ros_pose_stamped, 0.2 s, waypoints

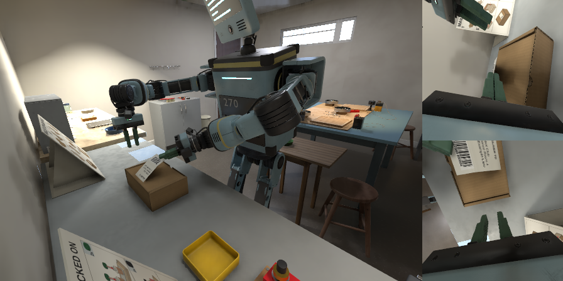R 548 -197 164, 1 10 -100, 100 -1 1, 22. L 495 -47 133, 81 -51 -30, -34 0 -94, 0. Base. Camera 801 590 455, -62 -70 -36, -74 67 -4
right_pose: {position: {x: 0.5477, y: -0.1967, z: 0.1643}, orientation: {x: -0.711, y: -0.701, z: -0.037, w: 0.031}}
right_gripper: {position: 0.0219}
left_pose: {position: {x: 0.4951, y: -0.0465, z: 0.1331}, orientation: {x: -0.453, y: 0.665, z: -0.543, w: 0.239}}
left_gripper: {position: 0.0002}
base: {forward: 0.0000, left: 0.0000, turn_left: 0.000}

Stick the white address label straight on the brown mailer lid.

right_pose: {position: {x: 0.5529, y: -0.1643, z: 0.1543}, orientation: {x: -0.711, y: -0.701, z: -0.037, w: 0.031}}
left_pose: {position: {x: 0.4909, y: -0.0464, z: 0.1181}, orientation: {x: -0.453, y: 0.665, z: -0.543, w: 0.239}}
left_gripper: {position: 0.0000}
